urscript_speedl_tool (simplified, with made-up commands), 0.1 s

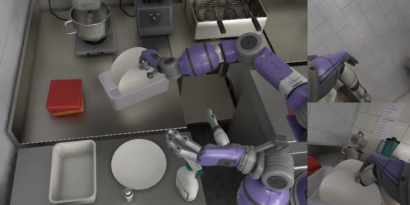R -48 1003 956, -38 89 26, -33 -39 86, 0, tips 16 43 123, 16 55 125, 7 45 62, -10 43 56. L 90 621 408, -55 -5 83, 83 8 56, 96, tips 15 12 123, 21 -106 124, 4 -106 125, -13 -107 122. Camera 1211, 0 80 60, 100 -1 0

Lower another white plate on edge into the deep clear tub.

right: speedl(in_tool([-0.001, -0.061, -0.023, 0.00, 0.00, 0.00]), a=5)
right: rq_move(255)
right: set_thumb([0.000, 0.000, 0.000])
right: set_index([0.000, 0.000, 0.000])
right: set_middle([0.000, 0.000, 0.000])
right: set_ring([0.000, 0.000, 0.000])
left: speedl(in_tool([0.000, 0.000, 0.000, 0.00, 0.00, 0.00]), a=5)
left: rq_move(0)
left: set_thumb([0.000, 0.000, 0.000])
left: set_index([0.000, 0.000, 0.000])
left: set_middle([0.000, 0.000, 0.000])
left: set_ring([0.000, 0.000, 0.000])
